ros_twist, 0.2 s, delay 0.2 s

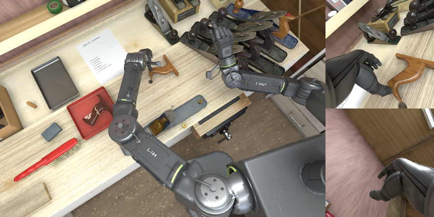R 591 -18 324, 99 9 7, -7 9 99, 21, tips 13 16 105, 13 63 105, 5 36 62, -8 33 56, -18 33 50. L 665 213 84, -5 -17 -98, -96 27 1, 56, tips 12 -5 105, 18 -73 105, 4 -73 105, -10 -74 102, -23 -76 91. Base. Camera 149 303 968, 30 -8 -95, -30 -95 -1

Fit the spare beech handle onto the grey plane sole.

right_twist: {linear: {x: 0.000, y: 0.000, z: 0.000}, angular: {x: 0.00, y: 0.00, z: 0.00}}
right_gripper: {position: 0.021}
right_thumb: {thumb_x: 0.000, thumb_y: 0.000, thumb_z: 0.000}
right_index: {index_x: 0.000, index_y: 0.000, index_z: 0.000}
right_middle: {middle_x: 0.000, middle_y: 0.000, middle_z: 0.000}
right_ring: {ring_x: 0.000, ring_y: 0.000, ring_z: 0.000}
right_little: {little_x: 0.000, little_y: 0.000, little_z: 0.000}
left_twist: {linear: {x: 0.000, y: 0.000, z: -0.002}, angular: {x: 0.00, y: 0.00, z: 0.00}}
left_gripper: {position: 0.056}
left_thumb: {thumb_x: 0.000, thumb_y: 0.000, thumb_z: 0.000}
left_index: {index_x: 0.000, index_y: 0.000, index_z: 0.000}
left_middle: {middle_x: 0.000, middle_y: 0.000, middle_z: 0.000}
left_ring: {ring_x: 0.000, ring_y: 0.000, ring_z: 0.000}
left_little: {little_x: 0.000, little_y: 0.000, little_z: 0.000}
cmd_vel: {linear: {x: 0.000, y: 0.000}, angular: {z: 0.00}}
